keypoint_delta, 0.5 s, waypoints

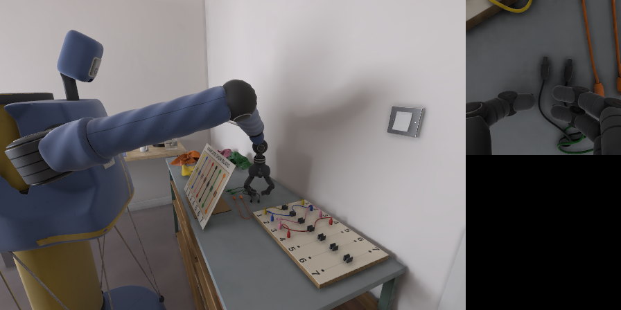R 131 542 1052, 0 100 0, -99 0 12, 22, tips 0 -23 159, 15 21 160, -15 22 160. Base. Camera 566, 0 29 96, 100 1 0

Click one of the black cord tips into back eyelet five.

R498522486505501500496501501t500500500i500500499m500500500 B500500500
